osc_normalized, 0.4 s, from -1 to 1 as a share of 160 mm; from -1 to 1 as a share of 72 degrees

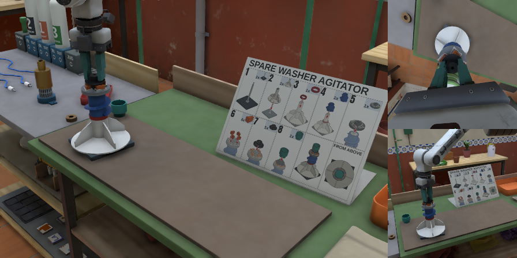R 662 202 225, 0 0 -100, 51 -86 0, 28. Base. Camera 39 -763 635, 64 62 -46, 69 -72 1

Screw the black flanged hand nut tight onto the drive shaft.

[-0.004, -0.001, -0.001, -0.001, -0.001, -0.657, 1.00, 0.000, 0.000, 0.000]
